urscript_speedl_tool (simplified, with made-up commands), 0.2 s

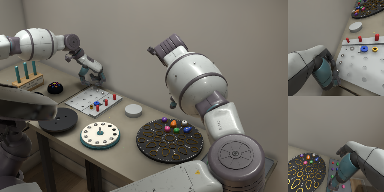R 173 683 1059, 0 100 0, 80 0 60, 119, tips 21 -14 152, 30 130 154, 6 130 155. L -243 934 1545, -8 100 0, -99 -8 -12, 8, tips 25 -38 133, 26 -78 135, 8 -54 93. Camera 962, 1 54 84, 100 -2 0

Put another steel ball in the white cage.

right: speedl(in_tool([0.000, 0.000, 0.000, 0.00, 0.00, 0.00]), a=5)
right: rq_move(0)
right: set_thumb([0.000, 0.000, 0.000])
right: set_index([0.000, 0.000, 0.000])
right: set_middle([0.000, 0.000, 0.000])
left: speedl(in_tool([0.009, 0.005, 0.051, 0.04, 0.03, -0.08]), a=5)
left: rq_move(239)
left: set_thumb([0.000, 0.000, 0.000])
left: set_index([0.000, 0.000, 0.000])
left: set_middle([0.000, 0.000, 0.000])
